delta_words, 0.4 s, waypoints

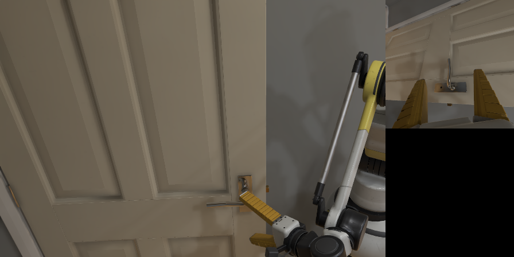R 64 798 735, -60 26 76, -16 -97 21, 111. Camera 1849, -6 56 83, 99 10 0

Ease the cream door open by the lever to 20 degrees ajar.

R right 5 up 2 near 7 tipaway 0
